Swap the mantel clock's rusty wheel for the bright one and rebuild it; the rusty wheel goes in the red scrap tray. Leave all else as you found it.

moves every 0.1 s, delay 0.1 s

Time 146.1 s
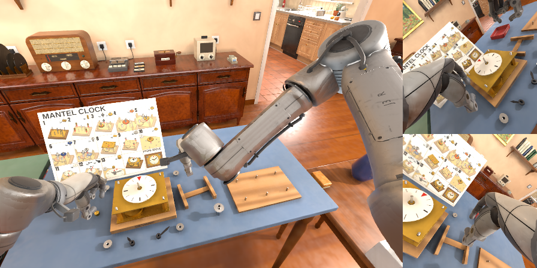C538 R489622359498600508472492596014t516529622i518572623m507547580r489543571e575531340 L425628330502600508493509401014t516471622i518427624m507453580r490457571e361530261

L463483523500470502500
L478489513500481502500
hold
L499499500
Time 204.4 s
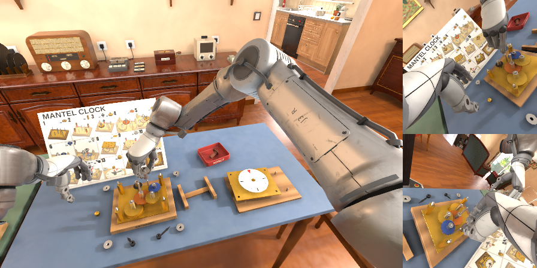C538 R454633360489599499434492425004t516536633i518563634m507549567r489547560e533538341 L412622338500600500493500400060t512488634i525411636m506411636r489411631e356533252

R502507499t500513496e499512501
R502506499t500513496e500511501
R501505499t500513496e501514502
R501506499t500513496e501513501
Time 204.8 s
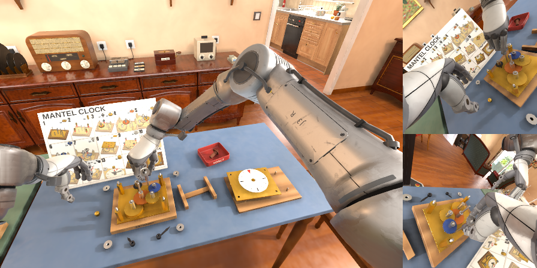C538 R454636360490600499434493425004t516536633i518563634m507549567r489547560e534541342 L412622338500600500493500400060t512488634i525411636m506411636r489411631e356533252

R502503499t500513496i501488496e501510501
Rt500513496
Rt500513496
Rt500513496
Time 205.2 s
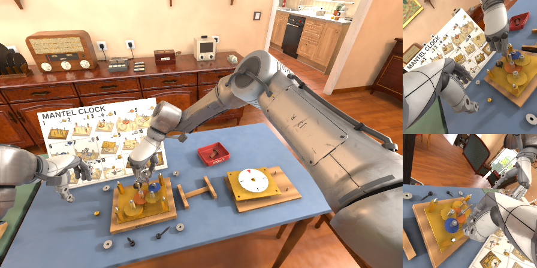C538 R454638360490600499434493425004t516536633i518563634m507549567r489547560e535543342 L412622338500600500493500400060t512488634i525411636m506411636r489411631e356533252

R501499499t500513496
Rt500513496
R501500499t500513496
R501507499500500498500t500513496
R500515499500500496500t500513496e491520499
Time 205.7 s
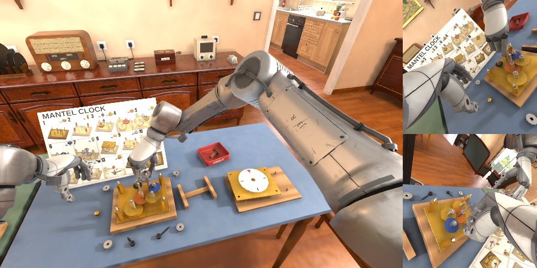C538 R454638360491600499434493425004t516536633i518563634m507549567r489547560e535544342 L412622338500600500493500400060t512488634i525411636m506411636r489411631e356533252

R500518500499500495500t499513496e492528500
R500516500499500495500t499513496e491527499
R500509499t499513496
Rt499513496
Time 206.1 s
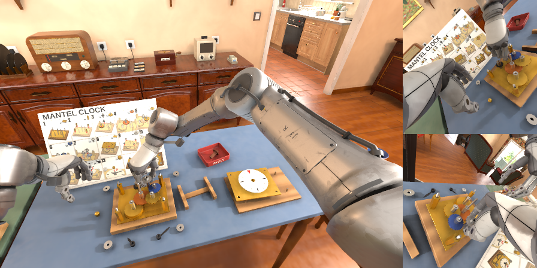C538 R454645360497600498433496426004t516536633i518563634m507549567r489547560e532552342 L412623338500600500493500400060t512488634i525411636m506411636r489411631e356533252

R501499499t499513496
Rt499514496
Rt499511497i501491497
Rt500504499i501496499
Rt500500499i500501500
Rt500499500
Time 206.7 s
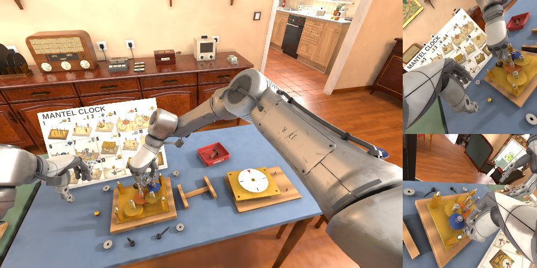C538 R454646360498600498433497426004t516535633i518563634m507549567r489547560e532553342 L412622338500600500493500400060t512488634i525411636m506411636r489411631e356533252

Ri500501500
Rt500499500i500501500
Rt500498500i500503500
Rt499493500i499508500m500500502r500499503
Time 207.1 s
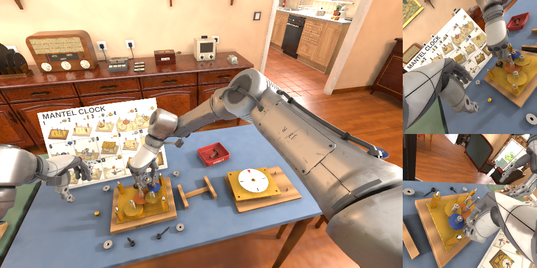C538 R454646360498600498433497426007t516533633i518565634m507549567r489547560e532553342 L412622338500600500493500400060t512488634i525411636m506411636r489411631e356533252

Rt498488501i499512501m500496505r500498506
Rt498487501m500498508r500497507
Rt498490501i499507501m500498508r500498507
Rt500498500m500501507
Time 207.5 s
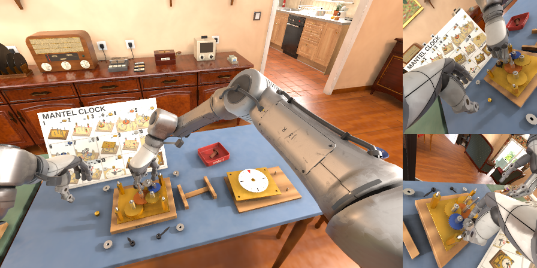C538 R454646360498600498433497426022t514522634i517576635m507546572r489545566e532553342 L412622338500600500493500400060t512488634i525411636m506411636r489411631e356533252

R501498499t501502500r500500503
R501495499t501504500m499501503
R502492499r500500501
R502486499
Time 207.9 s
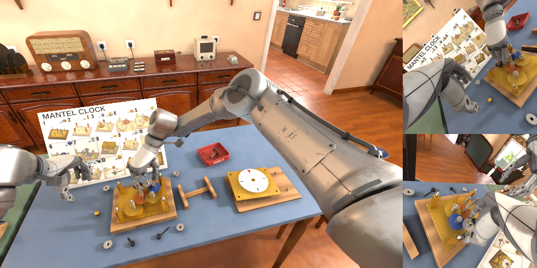C538 R454645360498600498433497426026t514521634i516579635m507547579r489544571e532552342 L412622338500600500493500400060t512488634i525411636m506411636r489411631e356533252

R501480499
R501474499
R503472499499502500500
R515475500499515500500
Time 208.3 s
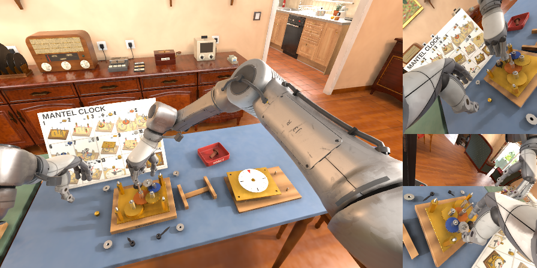C538 R454638360498600498433497426025t514522634i516579635m506547580r489544571e533547342 L412622338500600500493500400060t512488634i525411636m506411636r489411631e356533252

R530480501500530500500
R543485501500543500500
R548488500500550501500
R549490500500552501500
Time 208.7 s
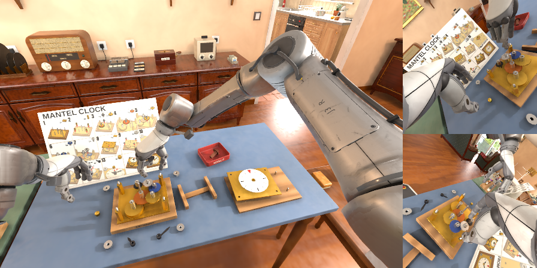C538 R464629360498600499411497455025t514522634i516579635m506547580r489544571e552533343 L412622338500600500493500400060t512488634i525411636m506411636r489411631e357533252

R548490500500553501500
R547490500500553500500
R547491500500553500500
R545491501500551500500e530491488
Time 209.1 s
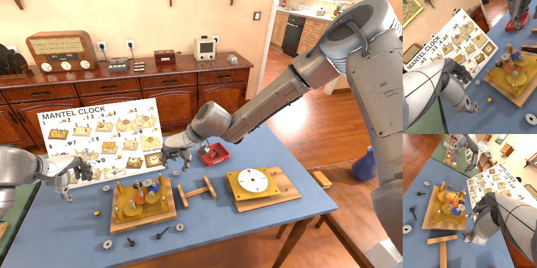C538 R483625361496600501405496530025t514522634i516579635m506547580r489544571e575521337 L412622338500600500493500400060t512488634i525411636m506411636r489411631e356533252

R541493501500546500500e530507493
R529496499500530498500e518509497
R512499499501512498500
hold
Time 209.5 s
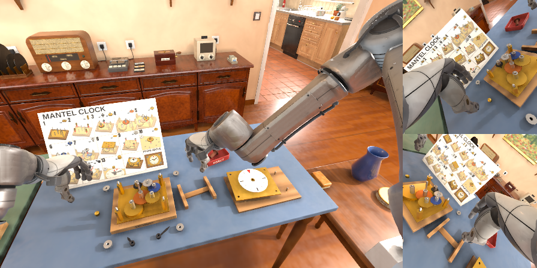C538 R499622361496600502440496580025t514522634i516579635m506547580r489544571e588521333 L412622338500600500493500400060t512488634i525411636m506411636r489411631e356533253

hold
hold
R501499499
R502499499500500500500t500499500i500501500
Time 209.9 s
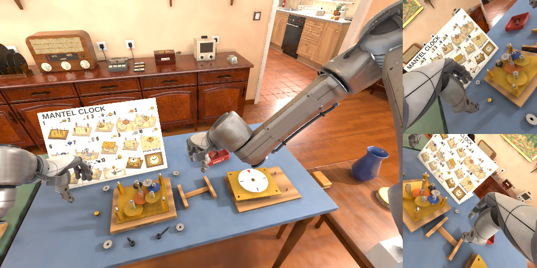C538 R499622361498600503441496581025t514522634i516579635m506547580r489544571e588521333 L412622338500600500493500400060t512488634i525411636m506411636r489411631e356533252

Rt499493501i501509502m500502508r500499504
Rt497482502i502518502m499512534r499499523
Rt496474500i506526500m498542551r498525552
Rt496475498i505522498m498556543r498554555
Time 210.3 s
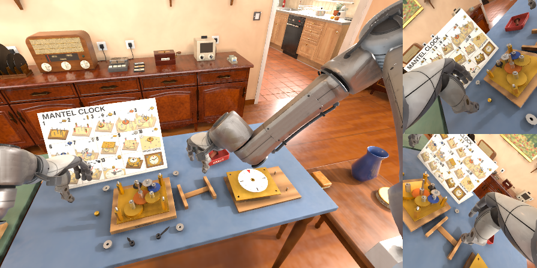C538 R499622361498600503441496581038t513515635i517589637m506548592r489541578e588521333 L412622338500600500493500400060t512488634i525411636m506411636r489411631e356533252

Ri506515498m501551521r500566534
Rm502529503r501540510
Rm502512500r501521498
Rr501509498
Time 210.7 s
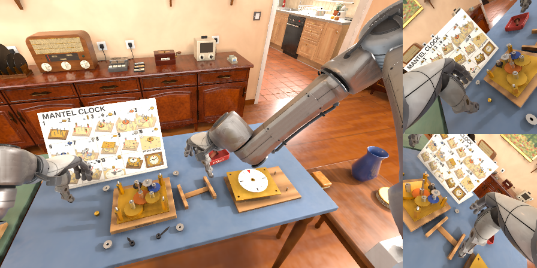C538 R499622361498600503441496581103t509491633i524612635m506608636r488604633e588521333 L412622338500600500493500400060t512488634i525411636m506411636r489411631e356533252

R506496500499503501500t501505501i500498500m500495500r500501499 L506495501500499500500
R517490502496508502500t501509501i500495500m500491500r500493500e520501492 L517488503498496500500
R533490505492517503500t502511501i500492500m500488500r500489500e536508487 L533485507496490499500
R551499508486529506500t502511500i501495499m500489500r500489500 L549491512493483499500
